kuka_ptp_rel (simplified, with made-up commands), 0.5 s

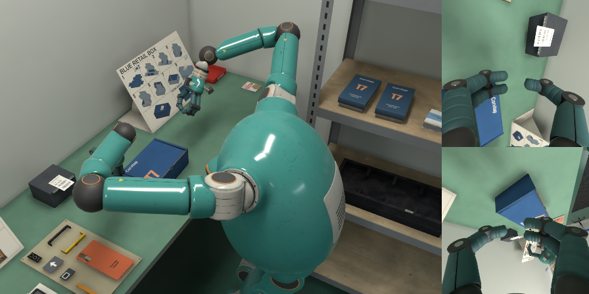R joints 54 109 -42 122 -51 47 60, 418 -279 189, 25 55 -80, -79 59 15, 25, tips 0 -21 129, 12 20 131, -12 20 131. L joints 104 53 -81 110 -119 73 79, 559 69 148, 53 -8 -84, 83 -12 54, 24, tips 0 22 129, 12 -19 130, -12 -19 130. Torso joints 445. Base. Camera -243 1019 1201, 28 -72 -63, -93 -36 -1

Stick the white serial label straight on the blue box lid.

R: PTP_REL {A1 -0.03, A2 0.04, A3 -0.02, A4 0.02, A5 0.04, A6 -0.04, A7 -0.05}
R: GRIP(24.3)
L: PTP_REL {A1 -6.07, A2 4.15, A3 -1.97, A4 -7.86, A5 -11.87, A6 -13.03, A7 -5.28}
L: GRIP(24.2)
L: SET_thumb({thumb_x 0.0, thumb_y -0.2, thumb_z 0.5})
L: SET_index({index_x 0.0, index_y -0.7, index_z 0.6})
L: SET_middle({middle_x 0.0, middle_y -0.6, middle_z 0.6})
